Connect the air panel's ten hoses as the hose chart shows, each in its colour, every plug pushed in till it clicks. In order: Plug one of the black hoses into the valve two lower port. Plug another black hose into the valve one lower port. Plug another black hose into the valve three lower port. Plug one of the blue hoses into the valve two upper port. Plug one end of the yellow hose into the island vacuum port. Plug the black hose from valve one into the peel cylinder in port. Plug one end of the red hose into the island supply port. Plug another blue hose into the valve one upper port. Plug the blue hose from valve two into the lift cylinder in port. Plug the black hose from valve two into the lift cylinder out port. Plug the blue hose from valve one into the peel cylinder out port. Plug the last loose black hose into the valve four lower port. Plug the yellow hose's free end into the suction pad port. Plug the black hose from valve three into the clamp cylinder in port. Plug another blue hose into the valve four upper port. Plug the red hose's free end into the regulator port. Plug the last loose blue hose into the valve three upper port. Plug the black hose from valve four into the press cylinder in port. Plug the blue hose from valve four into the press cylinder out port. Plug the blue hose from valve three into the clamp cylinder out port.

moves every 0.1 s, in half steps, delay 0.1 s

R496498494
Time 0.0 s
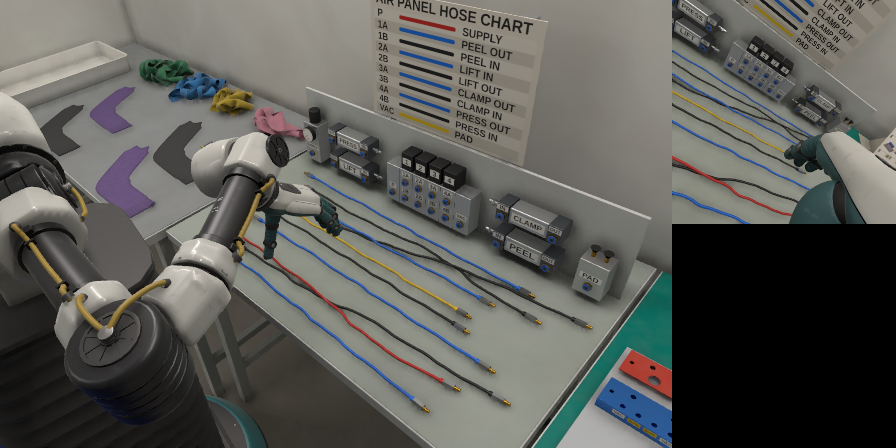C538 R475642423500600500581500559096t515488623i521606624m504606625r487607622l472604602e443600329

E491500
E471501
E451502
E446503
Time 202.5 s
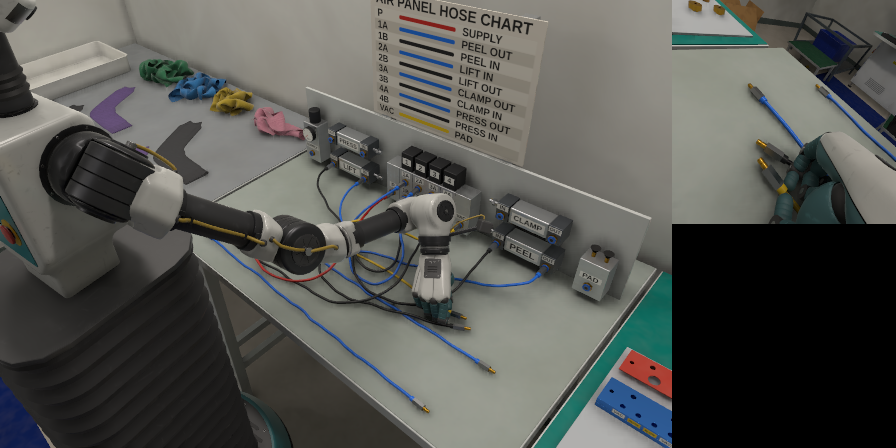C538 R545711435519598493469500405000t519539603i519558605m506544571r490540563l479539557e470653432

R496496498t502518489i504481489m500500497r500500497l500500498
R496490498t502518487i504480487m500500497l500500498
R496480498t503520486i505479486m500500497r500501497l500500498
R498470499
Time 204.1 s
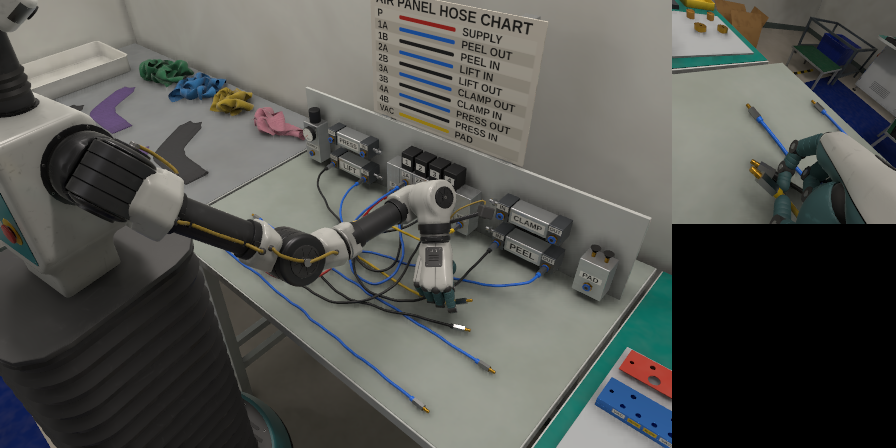C538 R546701433522597494473500404000t518538607i523555608m507545562r490543556l478542550e470656425

R517474446498480483500
R512482461498484487500
R506490480
R502494492499496497500
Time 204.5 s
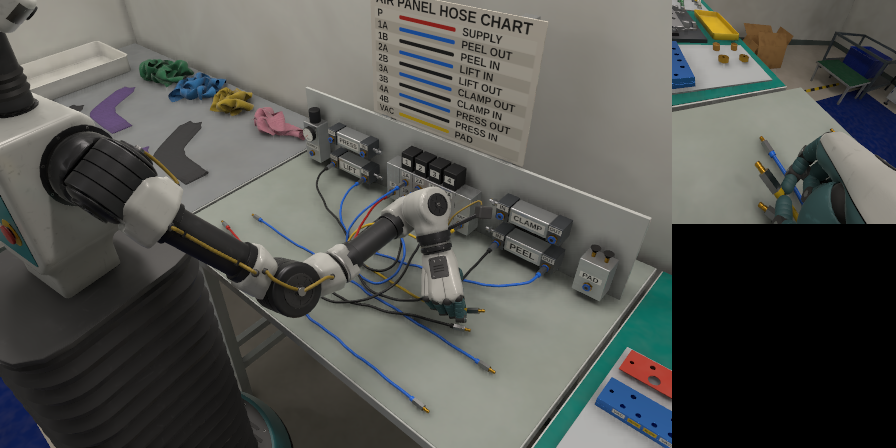C538 R550697423533594496487500401000t517539607i519555608m507545562r490544556l478542550e468660411

hold
hold
hold
hold
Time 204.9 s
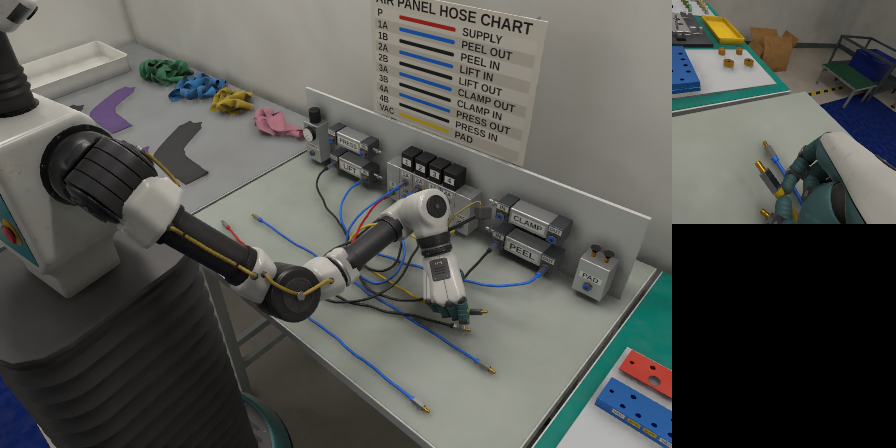C538 R551696422534594496488500401000t517538607i519555608m507545562r490544556l478542550e468660410

hold
B498496504
B496490512
B493484521
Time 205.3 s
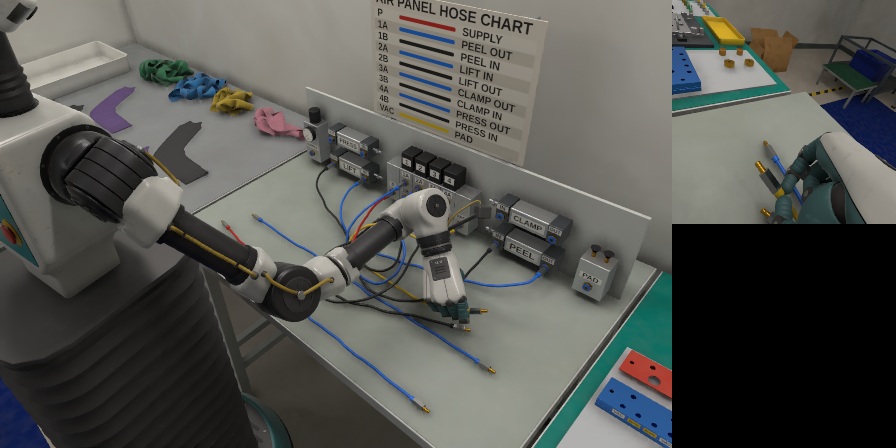C538 R551696423534594496489500401000t517538607i519555608m507545562r490544556l478542550e468660409

R500498496 B490478529
B488472535
B486466541
B485463546
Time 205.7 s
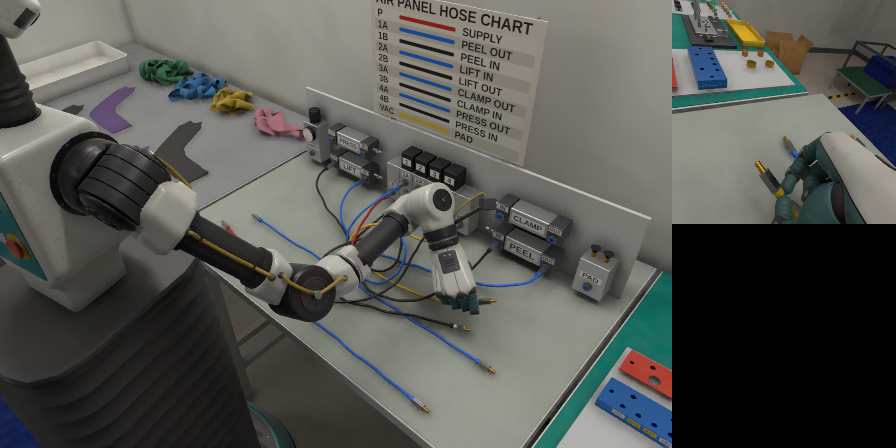C538 R557696429535594499498500400000t517538607i519555608m507545562r490544556l478542550e475660408

B484462549
B484461549
B484461548
B485462547
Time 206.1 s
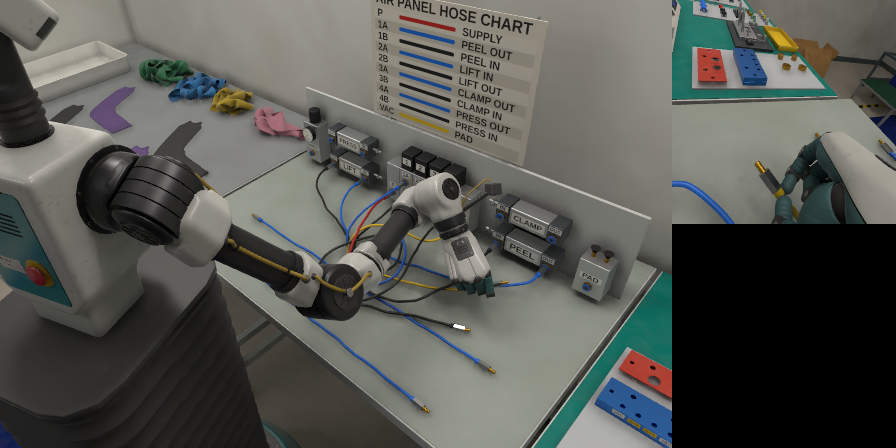C538 R565696440534594504513500401000t517538607i519555608m507545562r490544556l478542550e486660408

R497496500 B486465544
B487469539
B489475532
B491481524
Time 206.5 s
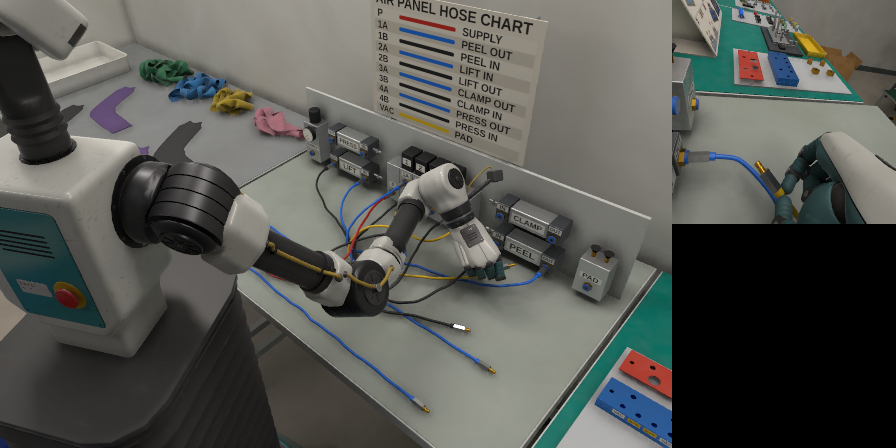C538 R571696451533594509525500403000t517538607i519555608m507545562r490544556l478542550e497661409

B494487516
B497494507
hold
hold
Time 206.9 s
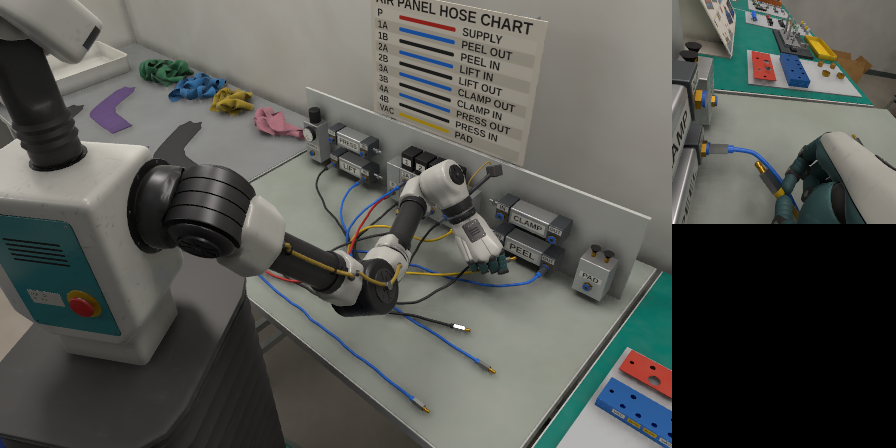C538 R572696454533594510529500404000t517538607i519555608m507545562r490544556l478542550e501661410

hold
hold
R514498486500492503500
R529496472498484507500
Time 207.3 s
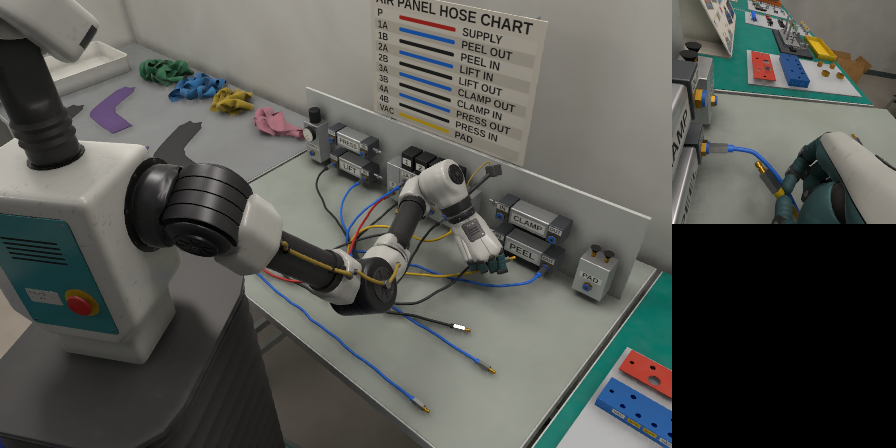C538 R572696454533594510529500404000t517538607i519555608m507545562r490544556l478542550e501660410

R548496454496476511500t503514492i503487493
R562494443494468512500
R568494438493464513500
R568494438493464513500t503517489i503485490
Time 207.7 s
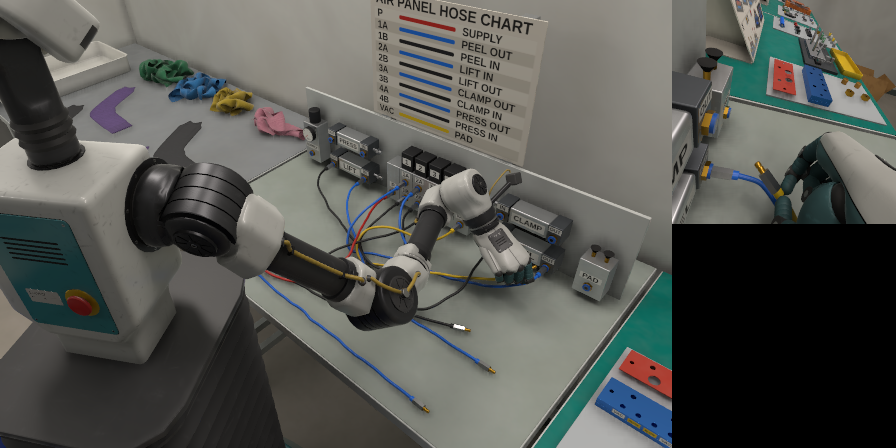C538 R583697445523596512547500412000t517538607i519555608m507545562r490544556l478542550e508657399

R568494438492464512500t503520487i504483488
R568496441492464512500t504522485i505481486
R565510450492468509500t504524482i505479484
R561524464493474508500t505526480i506478482
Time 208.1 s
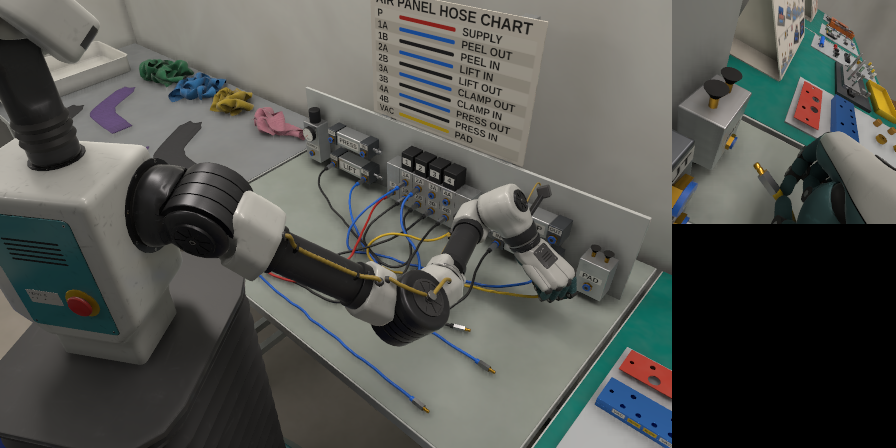C538 R597697433511599511567500426000t517538607i519554608m507545562r490544556l478542550e518649386

R547534482494482505500
R530532496497488503500
R514522502497494500500
hold
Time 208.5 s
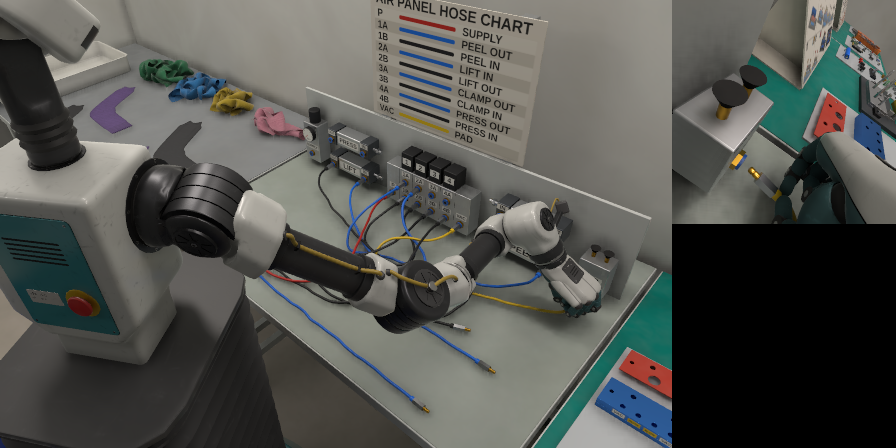C538 R606704429506599508576501435000t517539607i519553608m507545562r489544556l478542550e519647391

Rt505526480
hold
hold
hold
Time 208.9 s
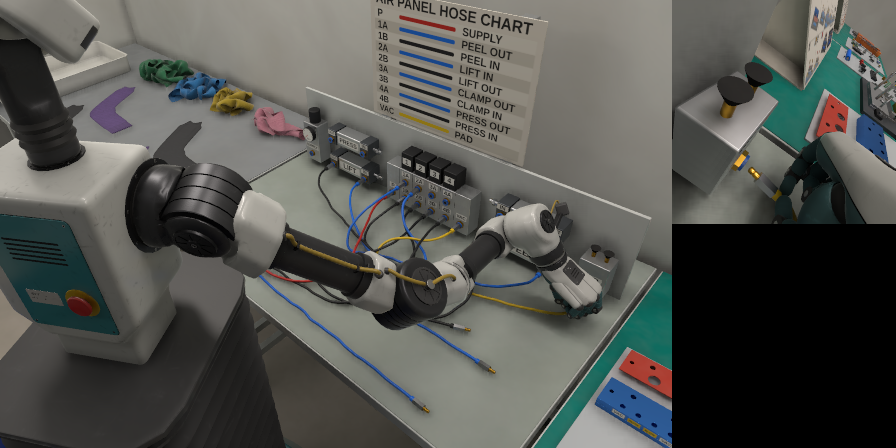C538 R606705429507599508576500435000t517539607i519554608m507545562r489544556l478542550e518648393

R497490500
R496484501
hold
hold
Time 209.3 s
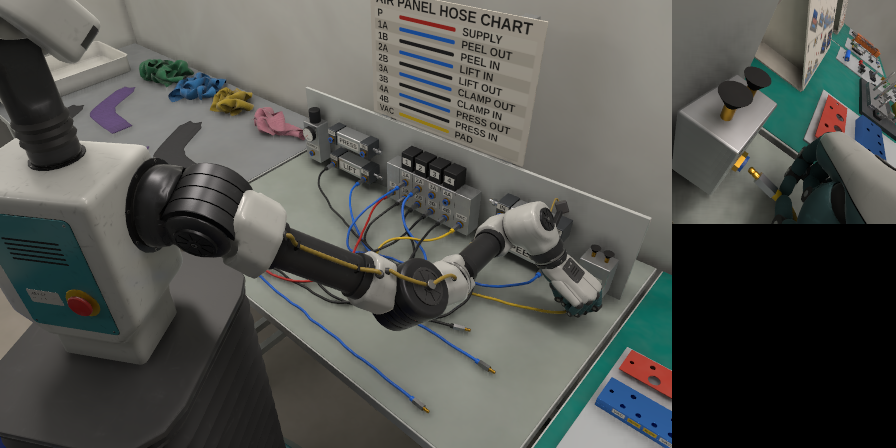C538 R606703430507599508576500435000t517539607i519554608m507545562r489544556l478542550e518648392

Ri506478481
hold
hold
R501494504
R503492507
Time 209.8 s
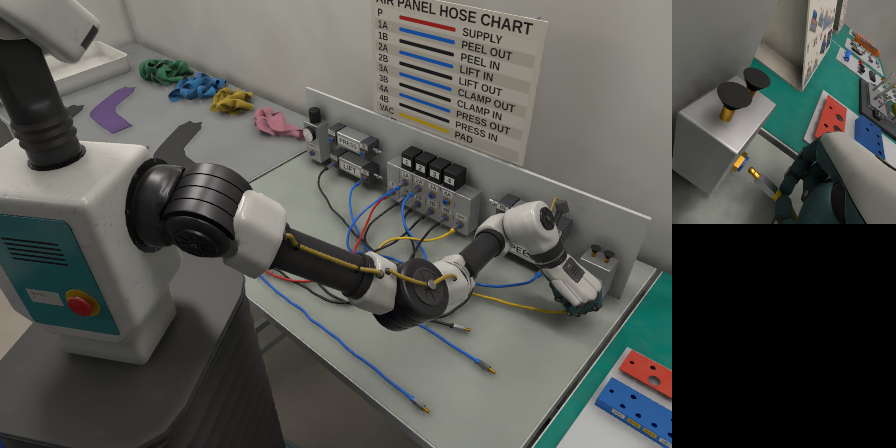C538 R606703430507599508576500435000t517539607i519554608m507545562r489544556l478542550e518648392

R505494509
R505496506
hold
R500494500
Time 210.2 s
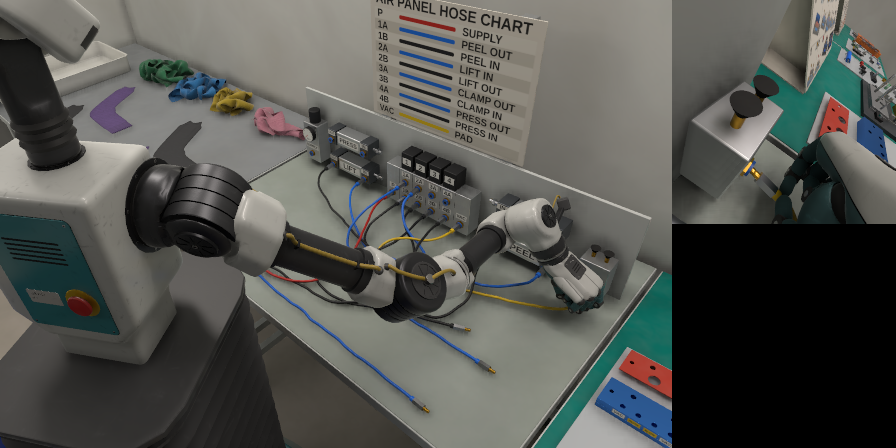C538 R607703431506599508576500435000t517539607i519554608m507545562r489544556l478542550e518647396

hold
hold
R501492502
R504488502502500499500
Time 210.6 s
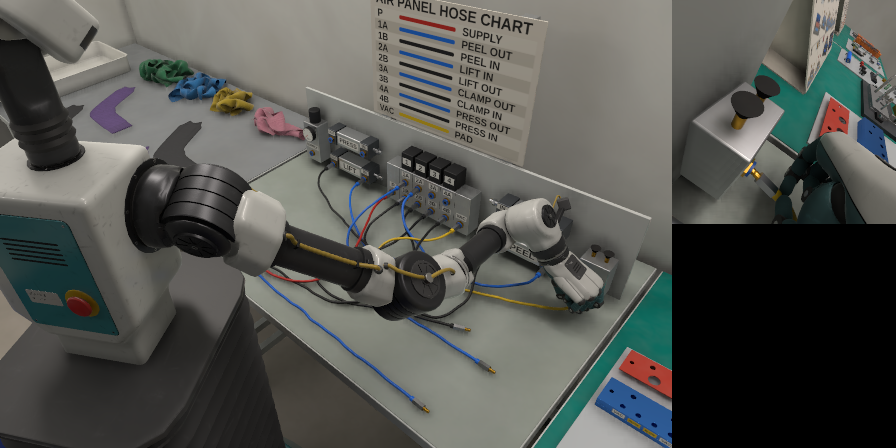C538 R607703431507599508576500435000t517539607i519554608m507545562r489544556l478542550e518647396

R507484502
R510480502
R512482508
R512486511
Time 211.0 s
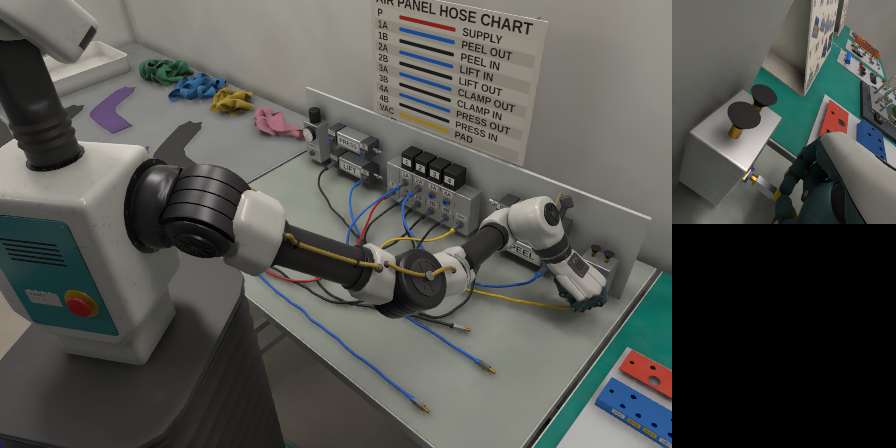C538 R609701431507599508576500434000t517539607i519554609m507545562r489544556l478542550e519647397

R513490516
R515488519
R515488519
Ri506477481
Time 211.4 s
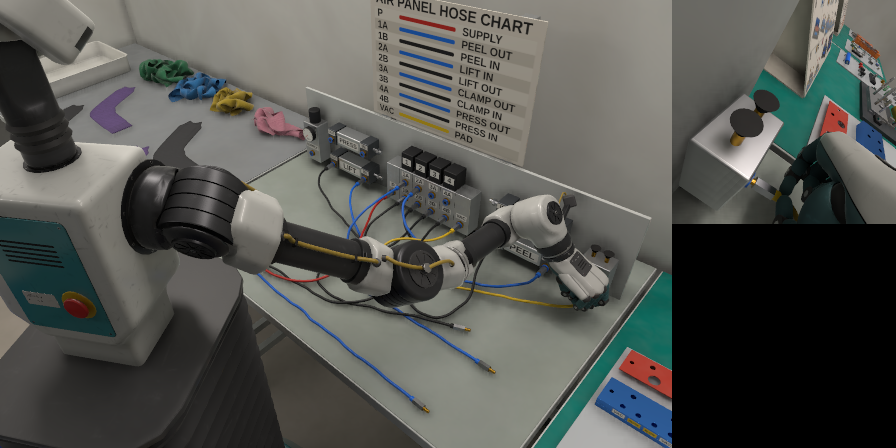C538 R609701431506600507575500434000t516539607i519554609m507545562r489544556l478542550e518645401

Rt506526480
hold
Rt506527479i506477480
hold
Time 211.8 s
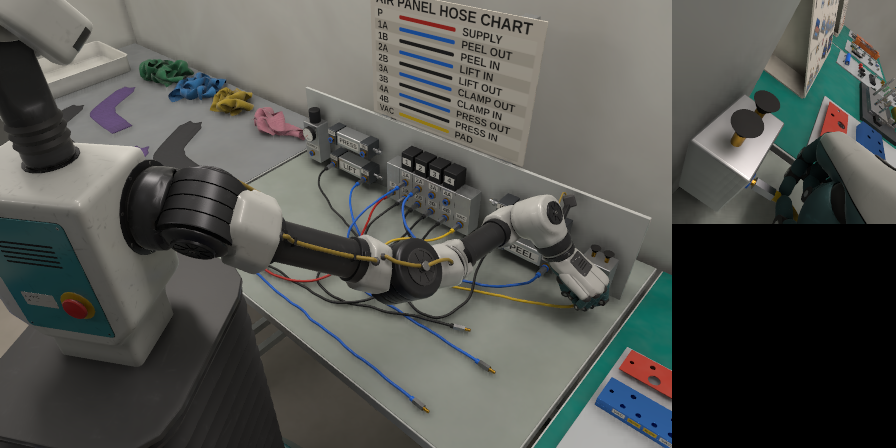C538 R609701431506600507575500434000t516539608i519553609m507545562r489544556l478542550e518645403

hold
R506490511
R498492501
R489500499503498497500
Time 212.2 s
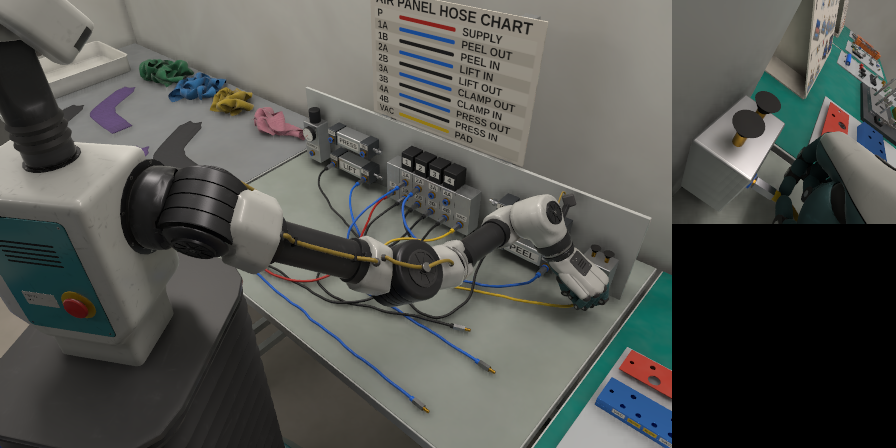C538 R609701432507599508576500435000t516539608i519553609m507545562r489544556l478542550e518645402

R480504498
R475504492
R472504484
R476502483
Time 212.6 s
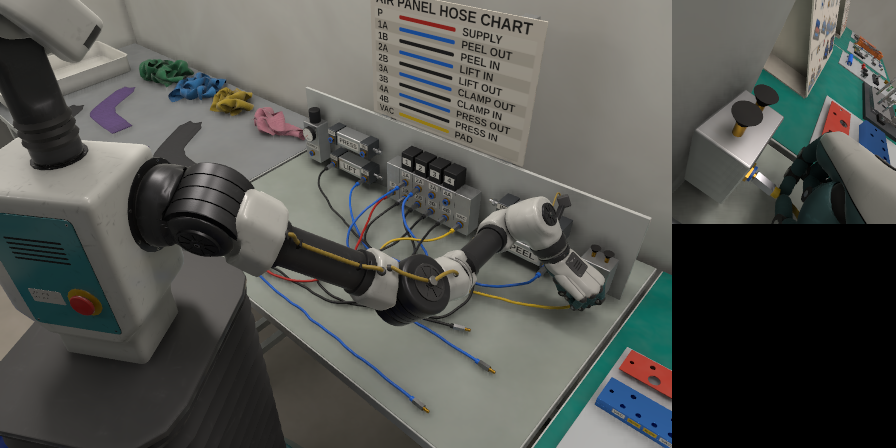C538 R608702432508599509576500436000t517539608i519553609m507545562r489544556l478542550e519647394

hold
Rt505525481i505478482
Rt504521485i504482486r500500499
Rt503517489i503485489m500501499
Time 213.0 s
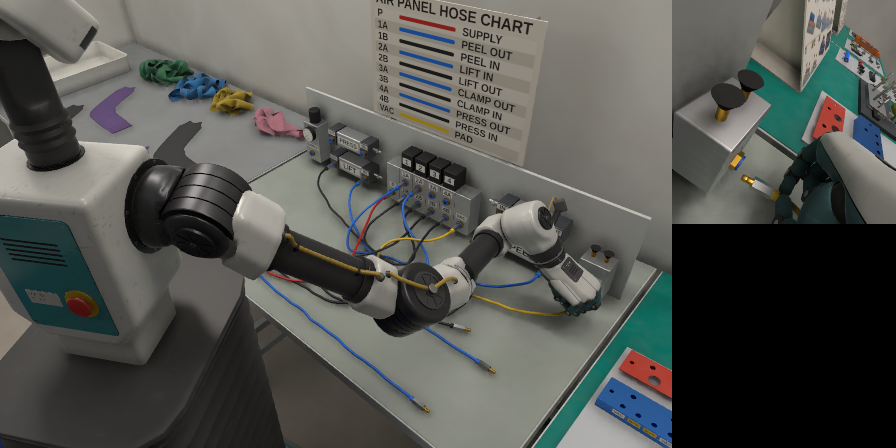C538 R605702429508599509576500435000t517540608i519553609m507545562r490544556l478542550e519647389

Rt502513492i502489492
Rt502510494i502491494m500500501r500500501l501500501
R496496501t501507496i501494496m500499504r500499503l501499502
Rm500498505r500498504l501498504
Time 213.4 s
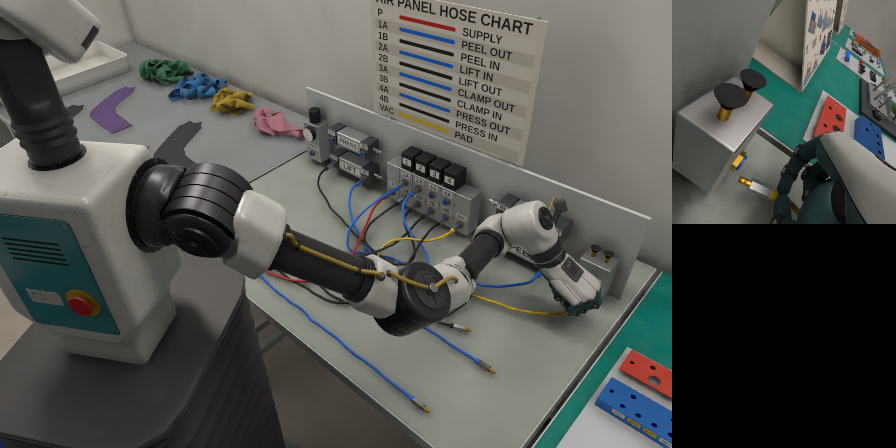C538 R605703430507599509576500435000t519539608i522553610m507545562r490543556l478542551e519647390

Rm500499505r500498504
Rl500499503
Rm500500503r500500502
hold
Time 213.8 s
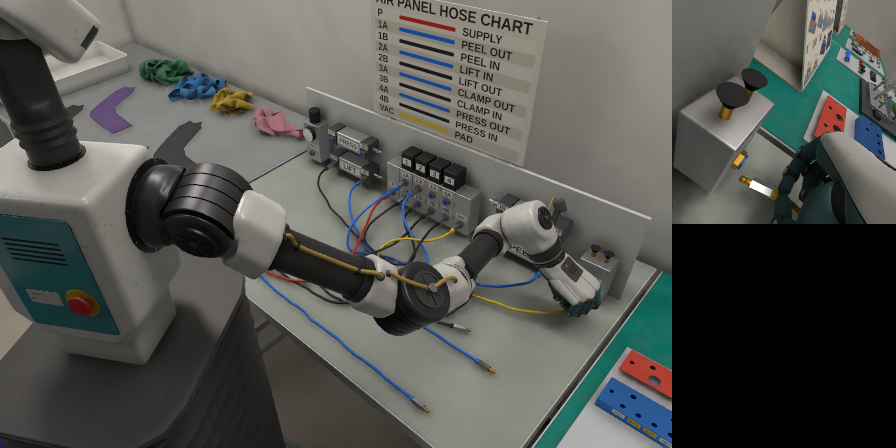C538 R605703430507599509576500435000t517539608i520554610m507544568r490541560l478540555e519648390

R497492497r500500501l501500501
R501486494
R504482492
R505480491
R504482492
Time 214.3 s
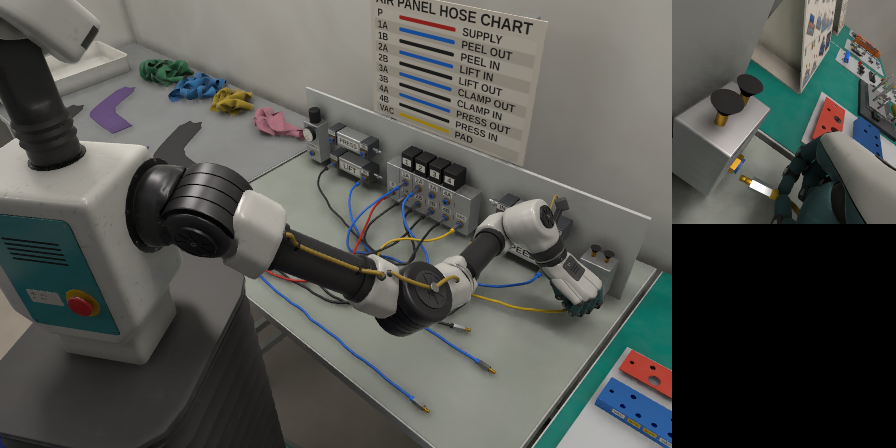C538 R606701429507599509576500435000t517539608i520554610m507544569r490541561l479540556e519647389

hold
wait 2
R497496500m500500501r500500501
Rl500500501
R496498501
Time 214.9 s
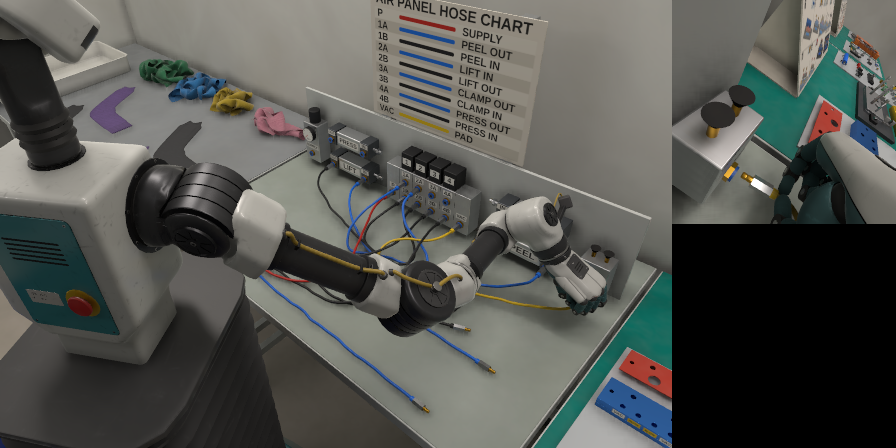C538 R607700428507599509576500435000t517539608i520554610m506544570r490541562l479540556e520646388

R494502502m500500501
R495500504
hold
R500494503
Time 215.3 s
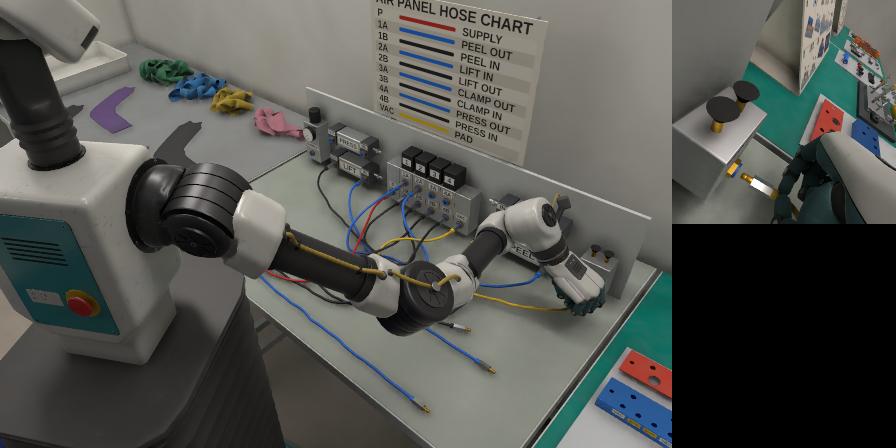C538 R606700429507599509576500435000t518539608i520554610m506544571r490541562l478540557e520646389

R503496503
R504496505m500500499
R504496505499498498500
hold
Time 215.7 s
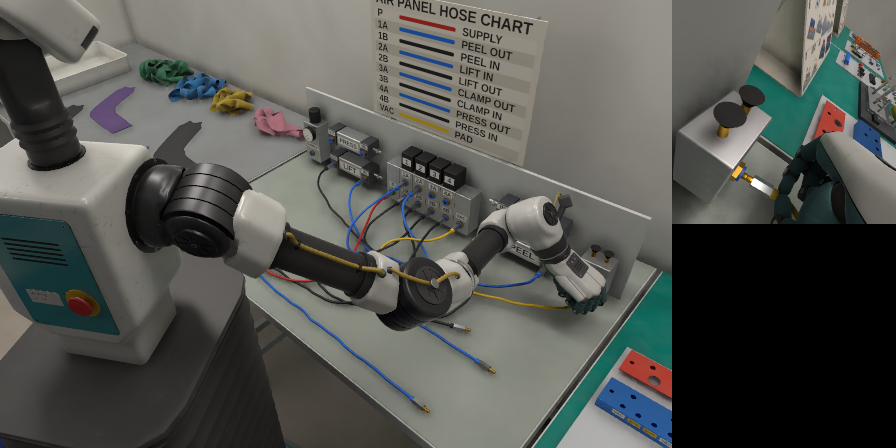C538 R607700430507599509576500435000t518539608i520554610m506544570r490541562l478540557e520646391

R498496501
hold
hold
R503494507m500500501
R507494515
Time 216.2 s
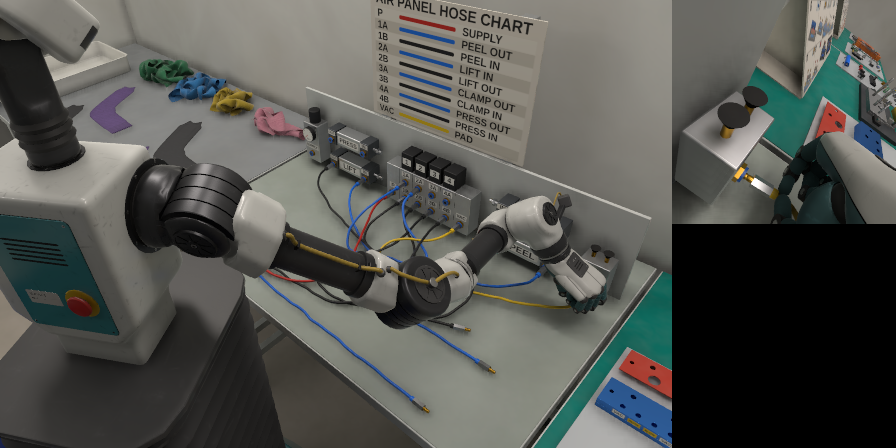C538 R608700430508599508576499436000t518539608i520554610m506544570r490541562l478540557e519646392

R512494521
R515494522502500499500
R512492521
R511492520
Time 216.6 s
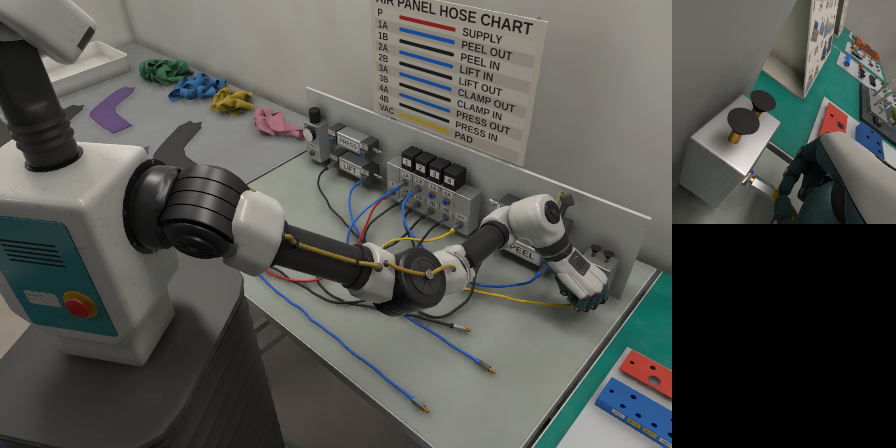C538 R609701431507599508576500435000t517539608i519554609m506544571r490541562l478540557e519646399

hold
R508494514
hold
hold
R503494507t501506497i501495497r500499501
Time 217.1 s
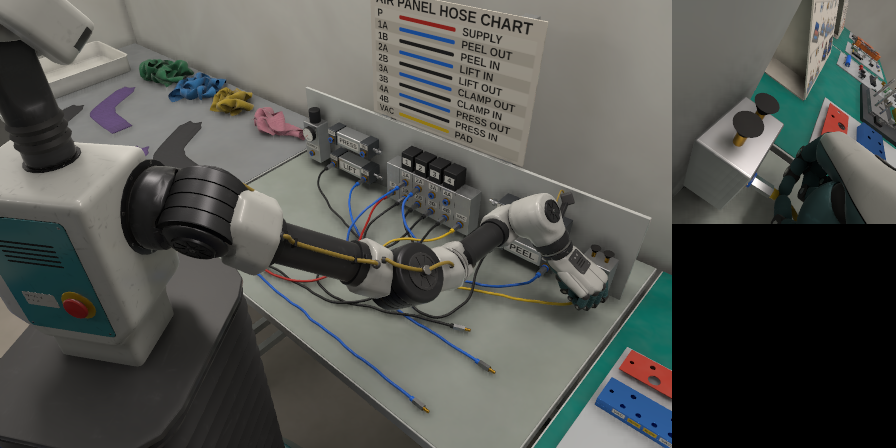C538 R609701432507599508576500435000t517539608i519554609m506544571r490541562l478540557e518646400

R498494501t501501498i500501498m500500502l500500501
R497494500t500495499i499507498m500500503r500499503l500500502
R496492501t500493499i499509499m500500503r500500502
R496486501t500492500i498509500r500500502
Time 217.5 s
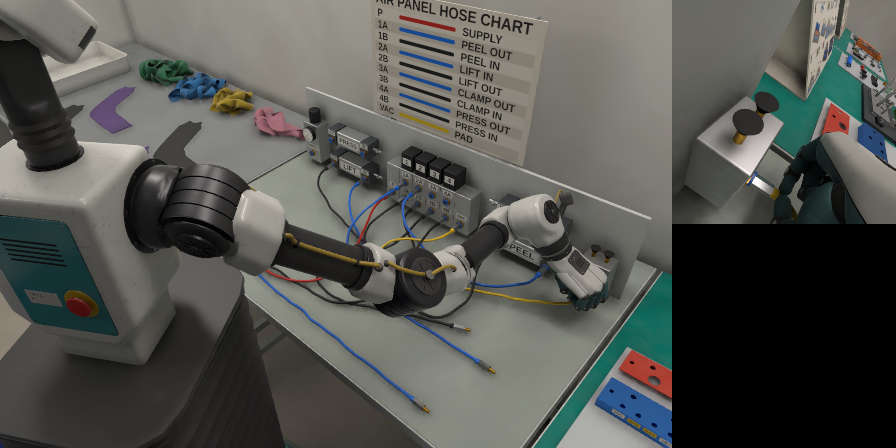C538 R609701432508599509576500435000t518538607i519555608m507544572r490540564l478540557e519646397

R492480496t501493499i499506500l501500501
R486466488t500496500r500500501
R482458481t500499500i500501500
R485468484l500499501
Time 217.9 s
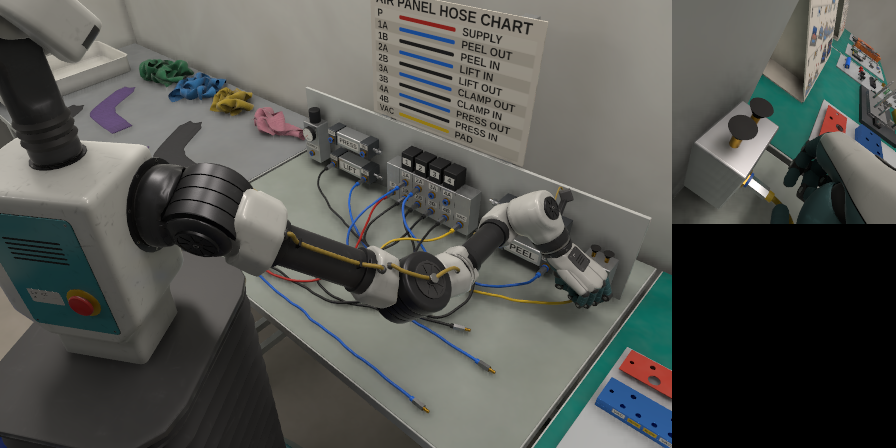C538 R608697432508599509576499435010t518529606i518564607m507544574r490540566l479540559e520646393

R491484492
hold
hold
hold
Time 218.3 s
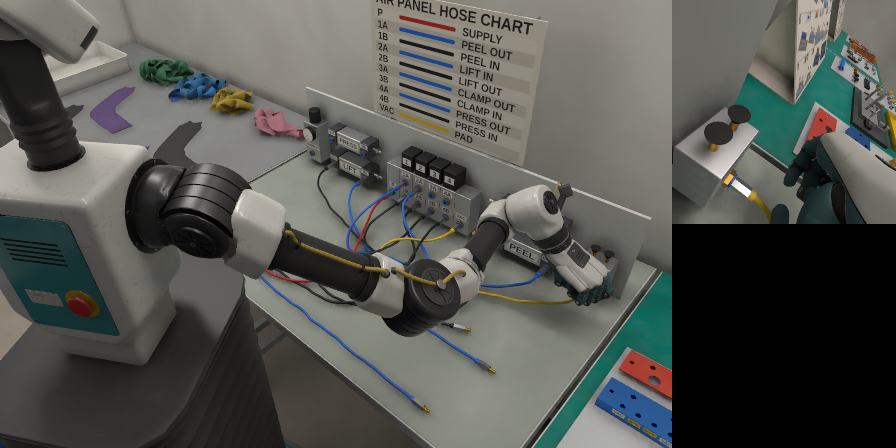C538 R606694430508599509576499435009t518530607i518564608m507544574r490540566l479539560e522643387

B501503499
B503514494
B506529487
B510542482
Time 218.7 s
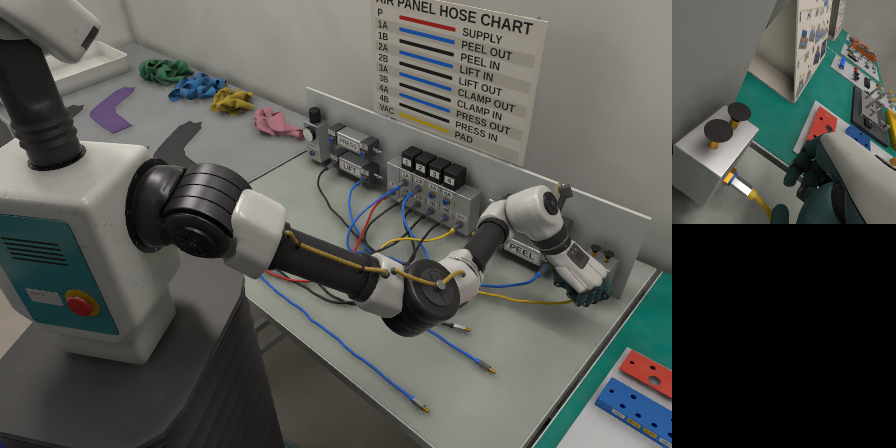C538 R606695429507599509576500435009t518530607i518564608m507544574r490540566l479539560e519643387

B513551478
B514556476
B514556476
B512550478
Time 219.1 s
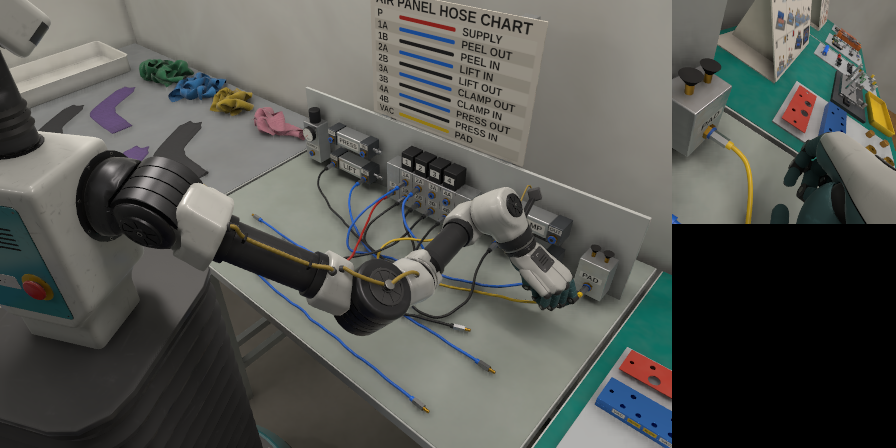C538 R587693427509599508572499430009t518530607i518564608m507544574r490540566l479539560e500643389

B510540482
B506527488
B503512494
hold
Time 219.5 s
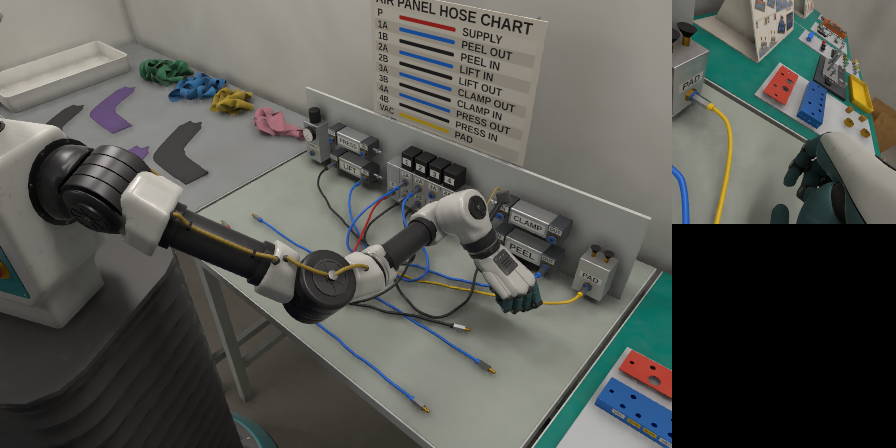C538 R573693426509599508568499427009t518530607i518564608m507544574r490540566l479539560e484644394

hold
hold
hold
hold
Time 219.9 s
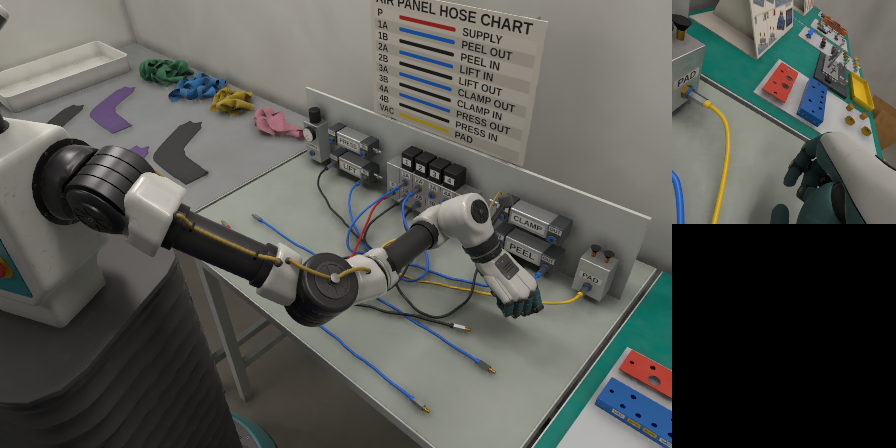C538 R574695425509599508568500426009t518530607i518564608m507544574r490540566l479539560e484643393

hold
R497496497
hold
hold
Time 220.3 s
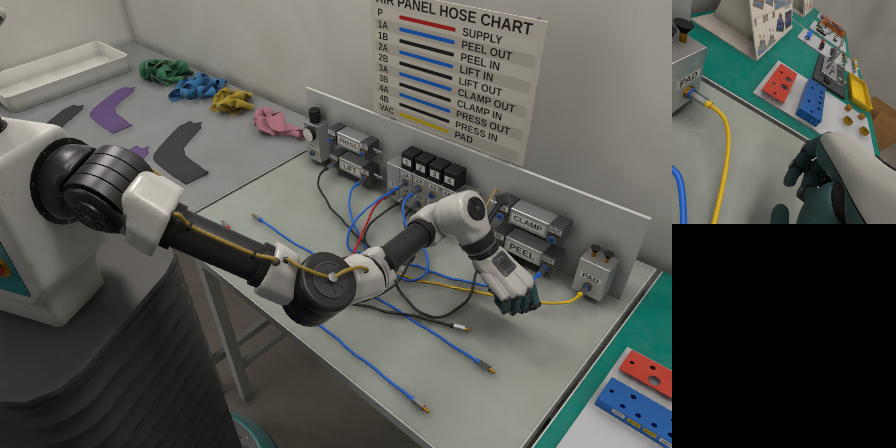C538 R573694425509599508568499426009t518530607i518564608m507544574r490540566l479539560e484643392

hold
R483498497501506499500
R469500498501514499500
R453504497503524497500
